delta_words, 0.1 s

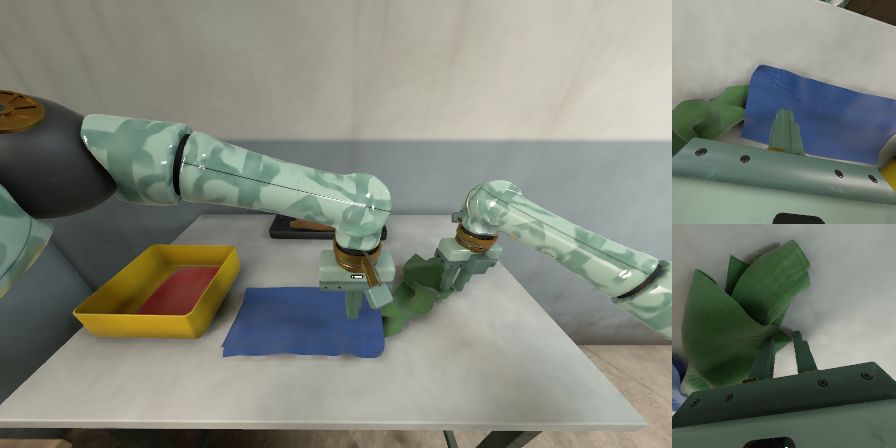R 265 389 364, -6 100 0, 99 6 14, 25. L 30 342 261, -1 100 0, -100 -1 0, 0. Base. Head 0 32. Camera 1242, 0 52 85, 100 0 0

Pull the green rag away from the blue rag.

R left 3 down 2 close 7 L right 0 open 1 B500500500 E499500
